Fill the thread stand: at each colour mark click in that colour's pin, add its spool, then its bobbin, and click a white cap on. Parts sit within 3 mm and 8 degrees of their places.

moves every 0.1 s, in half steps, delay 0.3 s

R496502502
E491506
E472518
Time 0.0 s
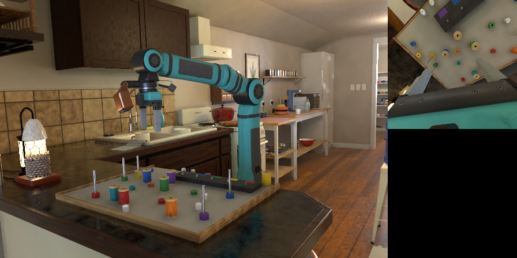C507 R460532529500600500551500414110

E453530
E448534
E461525
hold
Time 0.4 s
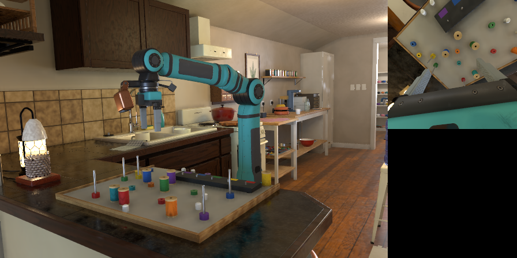C507 R460532529500600500551500414110

hold
hold
hold
hold
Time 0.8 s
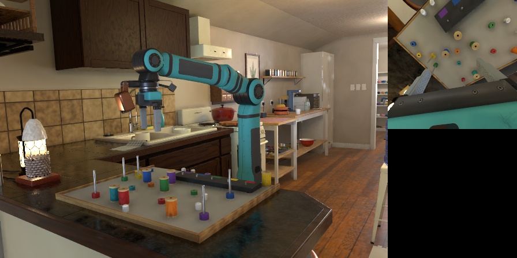C507 R460532529500600500551500414110

hold
R503504488
R513508470501498498500
R528516440501494498500
R542526413501490498500
R552534394500488500500
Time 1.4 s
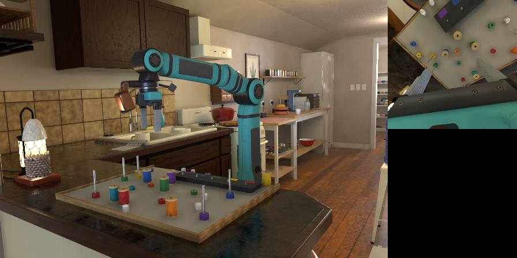C507 R460532528500600500551500414110

R557538387498486499500
R558538385498484499500
R559538385498482499476
R559538383498480499500
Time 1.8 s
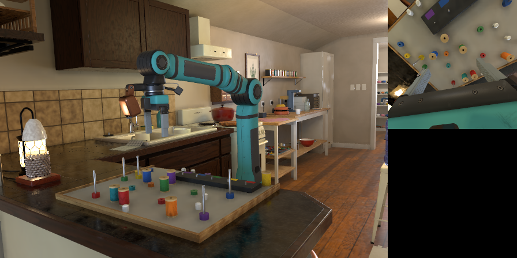C507 R466534517500600501555500416110

R559538382498480499460
R558538383498480499468
R560538383498480499460
R559538384499480499500
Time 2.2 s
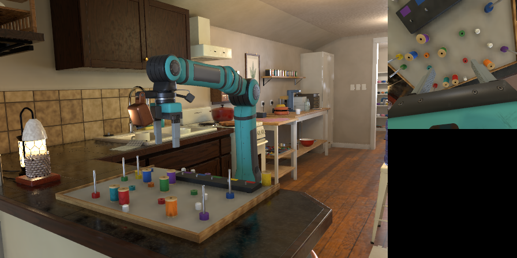C507 R478541495500600500564500423076

R558538384499480499491
R557538384499482499500
R557538385499482499500
R555536390499486498500
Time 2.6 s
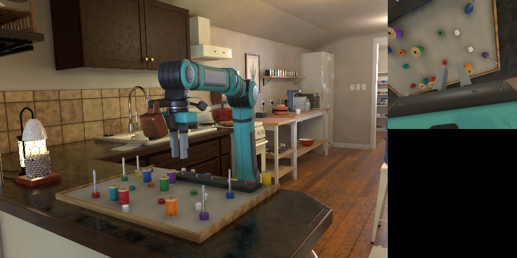C507 R488547476500600500572500431024

R551534399500488500500
R540526422500492500500
R527520446
R512510473
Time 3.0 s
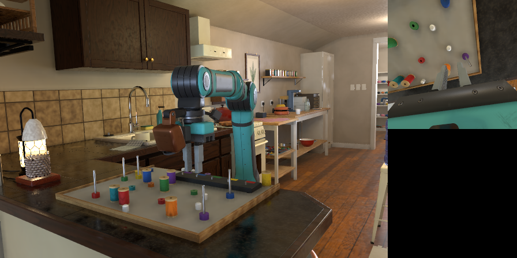C507 R498553456500600500579500438024

R503506490
hold
hold
hold
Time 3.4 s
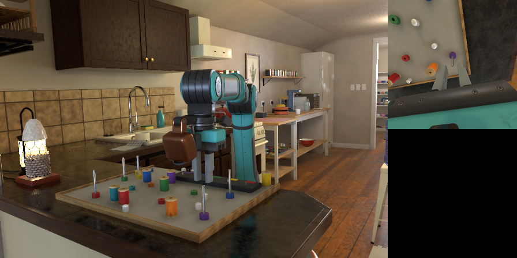C507 R503556447500600501580501440024

hold
hold
R494504502
R491504502
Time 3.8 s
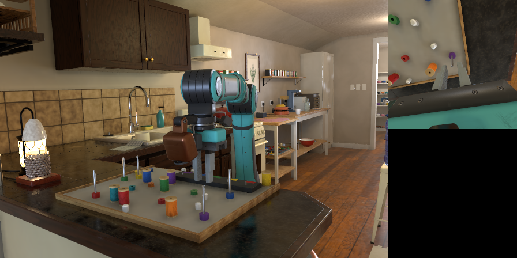C507 R503556447500600500580500440024

hold
hold
hold
hold
R496506501
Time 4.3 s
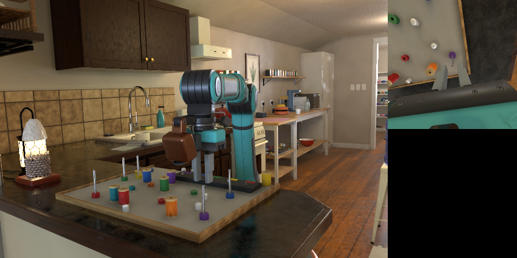C507 R503556447500600500580500440024

R497518502499498498500
R497536502
R497556502
R496570501
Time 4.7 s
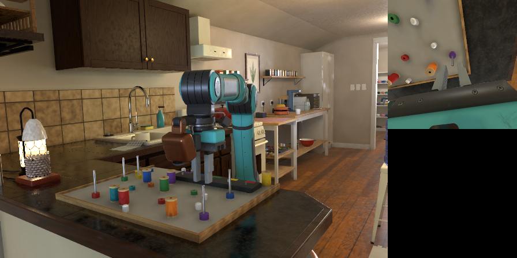C507 R502556447500600500580500440024

R497578500
R497578500
R497568500
R496552501
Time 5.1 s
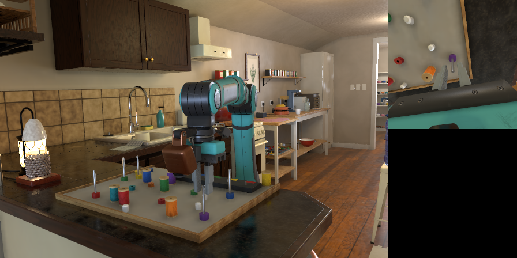C507 R502565447500600500581500441024

R496532501
R497518502
hold
hold
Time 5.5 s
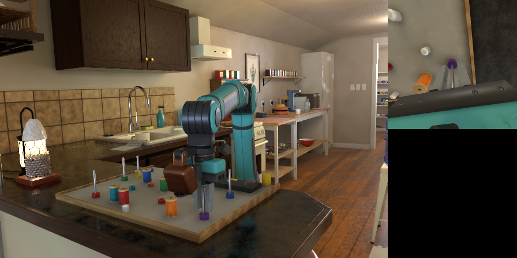C507 R502575447500600500581500441024

hold
R496504501500500500476
hold
hold
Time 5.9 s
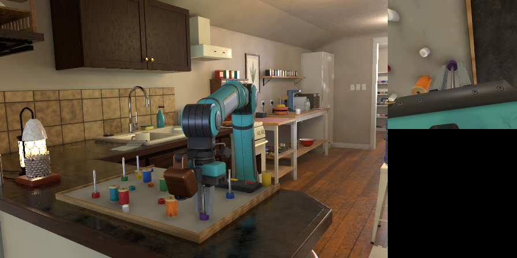C507 R502576447500600500581500441024

R497502500
R496494501
R495476504
R492460523
R486452559
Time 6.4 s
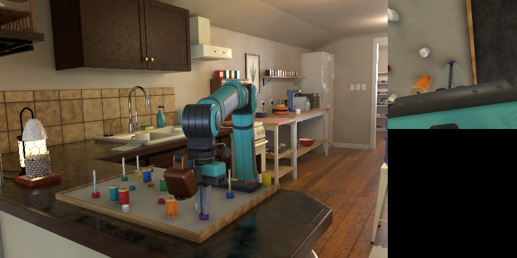C507 R502576447500600500581500441006

R479458597
R474472623
R472486637
R470498638
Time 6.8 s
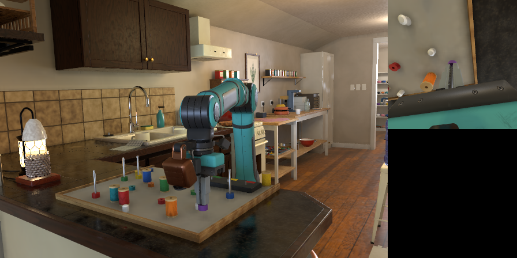C507 R502571450500600500581500441006

R468502640
R468504640
R471502643
R469502644
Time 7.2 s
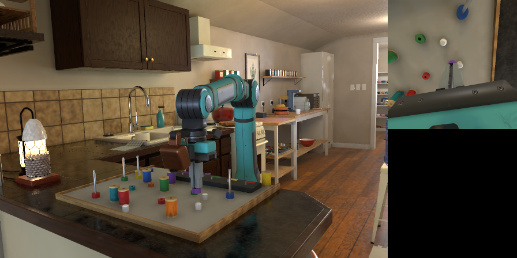C507 R498567472500600499581499441006

R469500644
R469500644
R469502641
R471502643
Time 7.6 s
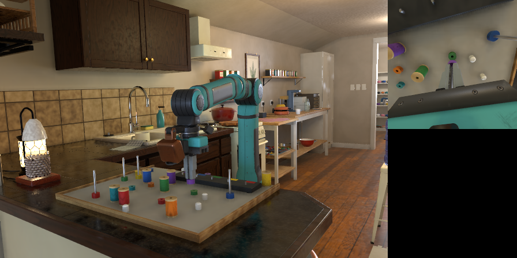C507 R493567498500600499581499441006

R470502638
R472500634
R474500613
R480502584
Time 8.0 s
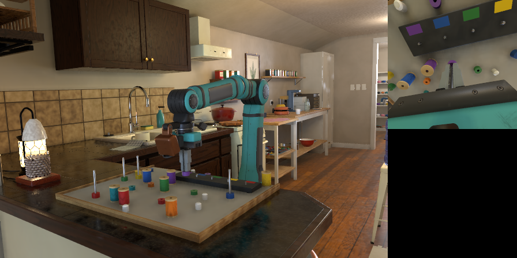C507 R489566519500600499581499441006

R486504552
R491504524
hold
hold
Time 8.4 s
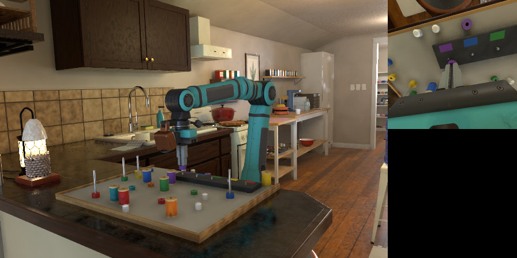C507 R485566540500600499581499441006

hold
hold
hold
R498512501
R498522501
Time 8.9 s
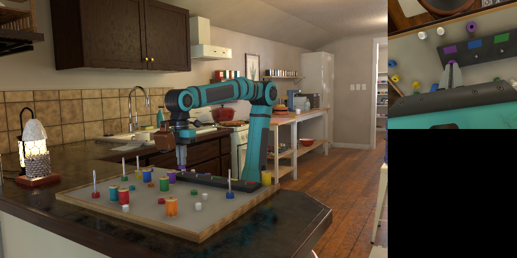C507 R485566542500600500581500441006

R498530501
R497532500
R497532500
R497534500
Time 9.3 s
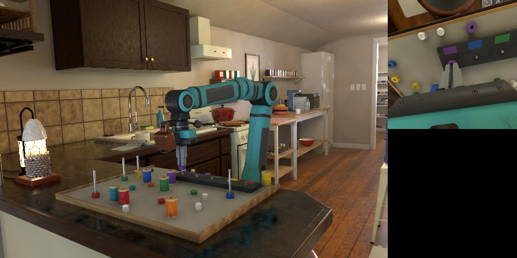C507 R485567542500600500581500441006

R496544501
R496552501
R496548501
hold
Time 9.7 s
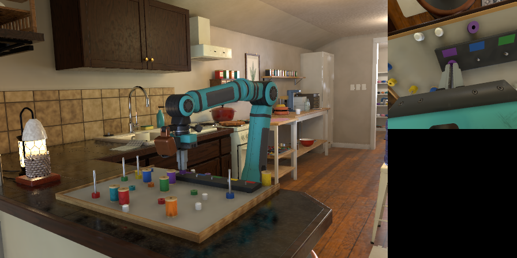C507 R485571542500600499581499441006

R496548501
hold
hold
R496528501
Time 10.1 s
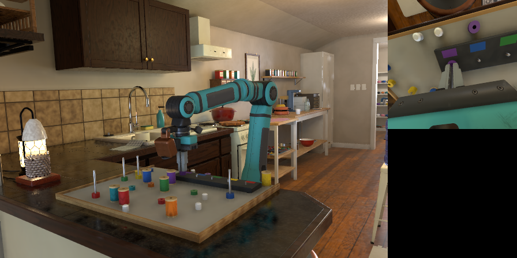C507 R485572542500600499581500441006

R496510501502500499518
R496506501
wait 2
R497504500
R494494499
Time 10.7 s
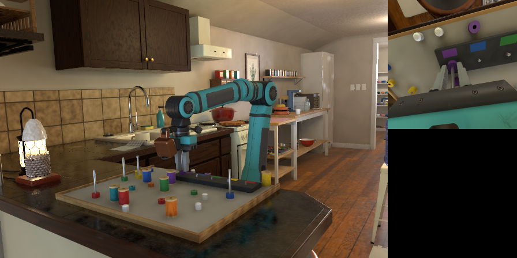C507 R485572542500600500581500441024

R492484496
R479472478498500501503
R467468458500500500524
R454472440
R452482434
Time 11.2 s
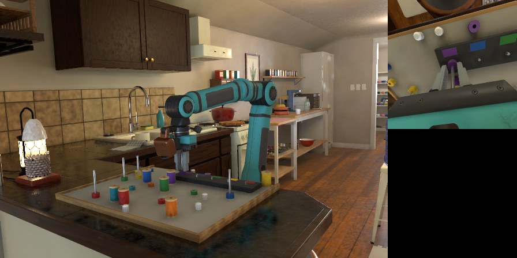C507 R485572542500600500581500441024

R458490446
R471494464
R484496485497502500500
hold
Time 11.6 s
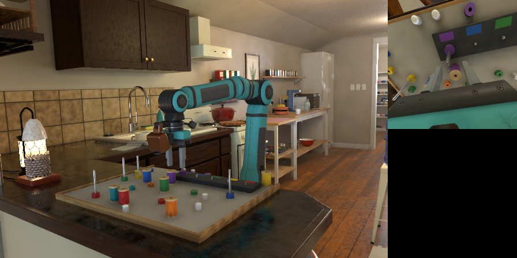C507 R480566535500600500581500441048

hold
R496504498500500500500
hold
hold
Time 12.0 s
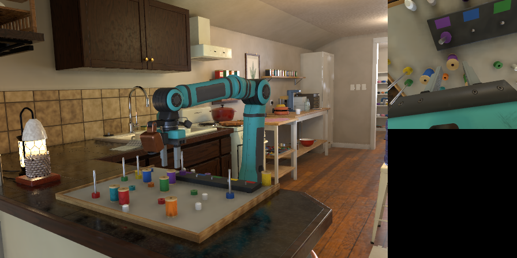C507 R476565529500600500581500441048

R496526501
R496548501
R496558501
R497552500
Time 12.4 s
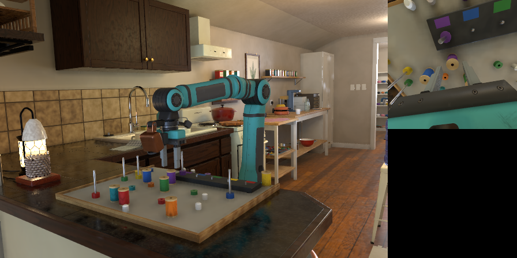C507 R476565528500600500580500440048

R497534500
hold
hold
hold
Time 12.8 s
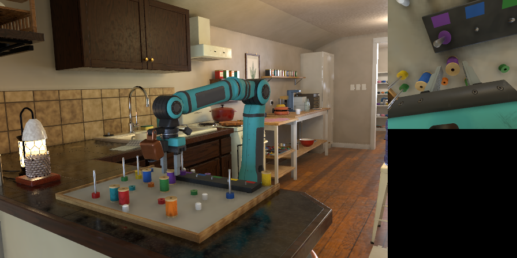C507 R476571528500600500580500440048

R497504500500500500460
R497504500500500500460
R497504500500500500460
R496502501502500499490
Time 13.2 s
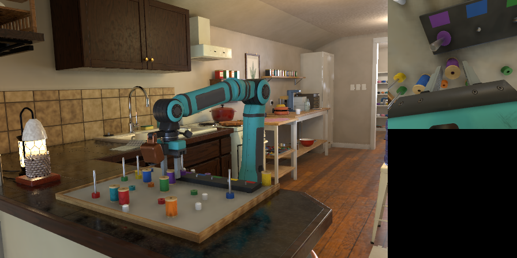C507 R476574529500600500580500440048

R496500501502500499490
R496488501500500500490
R497470500
R500438503
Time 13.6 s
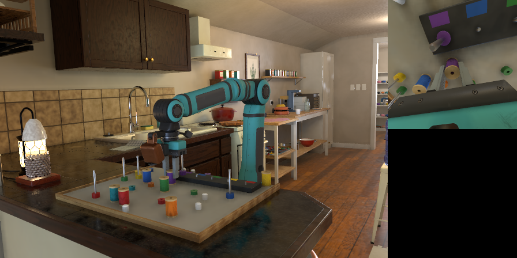C507 R476574528500600500580500440031

R500410507
R506390515
R515384526
R525388541
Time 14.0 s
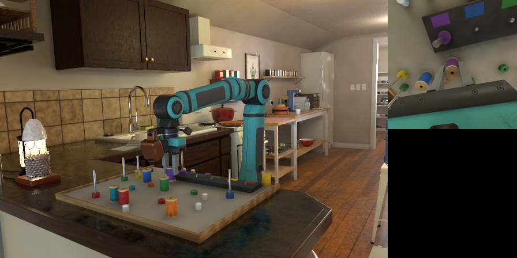C507 R476571528500600500580500440031

R535402554
R537432560
R533464555
R522498536
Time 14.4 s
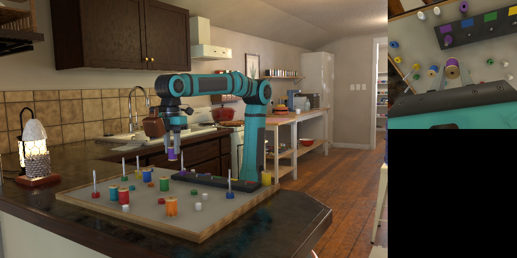C507 R478551532500600499580500440031

R510518517
R501522504
R498516501502500499500
hold
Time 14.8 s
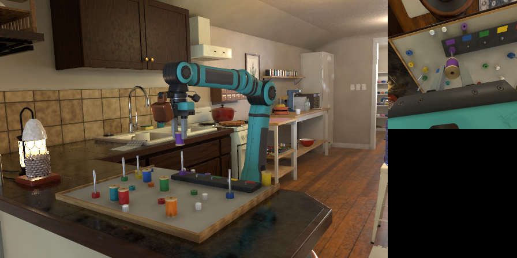C507 R484542541499600499580500441031

hold
hold
hold
R494514499
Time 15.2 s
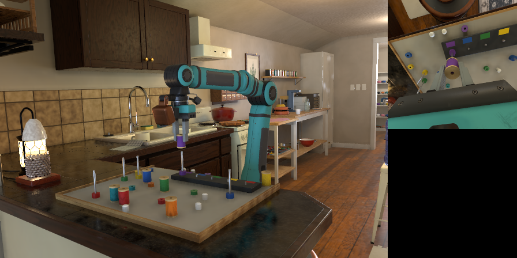C507 R485544542500600500580500440031

R494522499
R494530499
R497534500
R497548500
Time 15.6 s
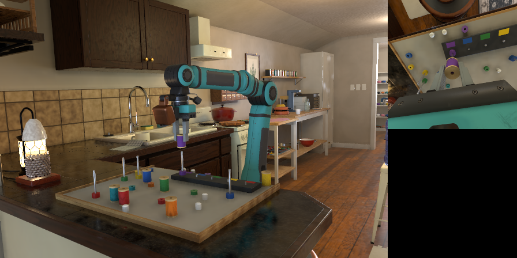C507 R485544542500600500580500440031

R497564500
R496580501
R496586501
R497576500
